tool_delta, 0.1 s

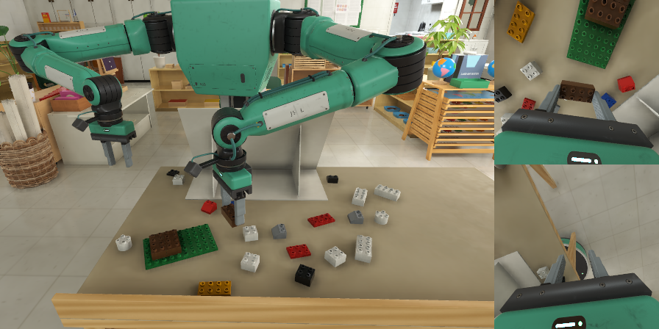R -377 364 751, 0 100 1, -98 0 22, 46. L -39 402 554, 0 100 0, -46 0 89, 62. Base. Camera 1211, -1 45 89, 100 1 0

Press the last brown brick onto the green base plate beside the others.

R500500500500500500500 L553510500501501505486 B500500500
